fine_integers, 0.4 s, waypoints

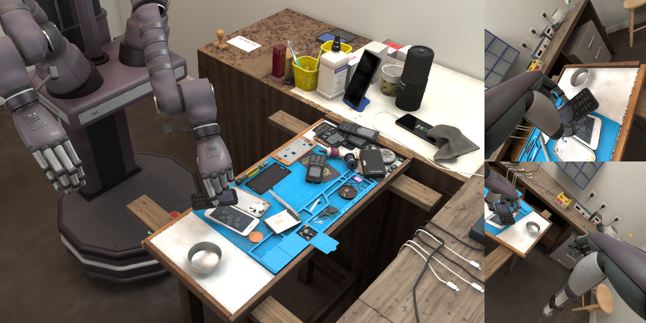R 537 -418 249, 0 0 -100, 100 0 0, 114, tips 15 -24 137, 21 109 141, 4 109 141, -13 110 136, -28 111 118. L 711 -143 91, 15 6 -99, -81 58 -9, 28, tips 16 -11 140, 15 -70 140, 7 -38 66, -10 -37 57, -23 -36 52. Camera 1359 -702 933, -54 54 -65, 71 70 -1
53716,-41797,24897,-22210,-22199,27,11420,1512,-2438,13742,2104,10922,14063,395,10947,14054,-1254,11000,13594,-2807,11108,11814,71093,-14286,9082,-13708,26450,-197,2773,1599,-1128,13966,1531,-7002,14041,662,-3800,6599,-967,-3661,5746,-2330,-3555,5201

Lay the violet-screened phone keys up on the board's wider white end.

53711,-41778,24897,-22216,-22206,23,11420,1511,-2436,13742,2106,10920,14064,394,10946,14055,-1256,10998,13595,-2808,11107,11815,69579,-23559,5456,-14117,26137,-307,1239,1694,-2469,13834,1637,-5672,13738,664,-3809,6601,-970,-3668,5748,-2333,-3558,5195
